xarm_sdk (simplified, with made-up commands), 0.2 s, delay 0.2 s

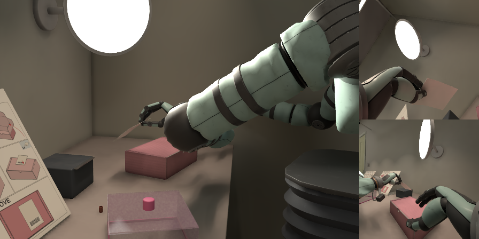R 532 -215 908, -20 77 -60, 77 50 39, 40, tips 12 13 105, 18 65 105, 4 66 105. L 584 56 943, 79 45 -41, -41 -9 -91, 0, tips 13 -35 104, 17 -44 105, 3 -45 105. Base. Camera -13 806 1120, 53 -83 -17, -84 -54 3
right.set_servo_cartesian([532.5, -214.6, 908.2, 147.3, -44.3, 147.0])
right.set_gripper_position(419)
right.move_thumb(12.4, 13.3, 104.7)
right.move_index(18.0, 65.3, 105.3)
right.move_middle(3.7, 66.0, 105.2)
left.set_servo_cartesian([583.5, 56.5, 943.3, -114.2, 6.7, -63.2])
left.set_gripper_position(0)
left.move_thumb(13.2, -35.3, 103.5)
left.move_index(17.5, -44.2, 104.8)
left.move_middle(3.2, -44.5, 104.6)
base.move(0.0, 0.0, 0.0)

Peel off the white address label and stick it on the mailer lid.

right.set_servo_cartesian([557.4, -208.6, 909.7, 152.8, -29.6, 151.9])
right.set_gripper_position(418)
right.move_thumb(12.5, 13.4, 104.7)
right.move_index(17.9, 65.4, 104.9)
right.move_middle(3.8, 66.1, 105.2)
left.set_servo_cartesian([583.6, 11.1, 942.8, -114.0, 7.1, -65.8])
left.move_thumb(12.7, -42.6, 100.7)
left.move_index(17.0, -38.1, 102.4)
left.move_middle(3.4, -42.0, 103.4)
base.move(0.1, -0.1, 0.0)
